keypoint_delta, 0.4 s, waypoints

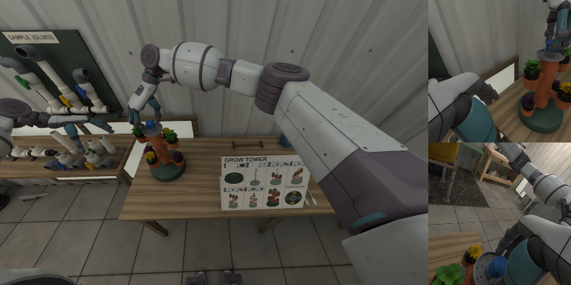R -282 417 484, -1 100 1, -72 0 -70, 47, tips 21 24 153, 30 92 154, 6 92 154. L -560 503 459, 38 90 -20, -47 0 -88, 119, tips 22 14 152, 30 -130 154, 6 -130 154. Base. Camera 785, 0 75 66, 100 0 0

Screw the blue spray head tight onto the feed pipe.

R499500501459499506544499489t500507500i500493500m500493500 L499499500501501500501501500 B500500500
